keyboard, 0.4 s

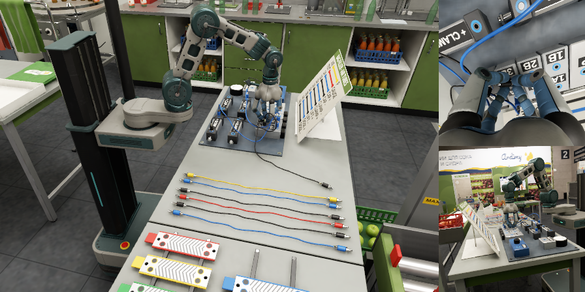R 197 669 1138, 0 100 0, 98 0 19, 15, tips 0 -20 156, 12 0 153, 0 14 154, -19 0 156. Base. Camera 1584, 0 59 81, 100 1 0

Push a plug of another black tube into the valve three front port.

> d12 w44 q3 x15
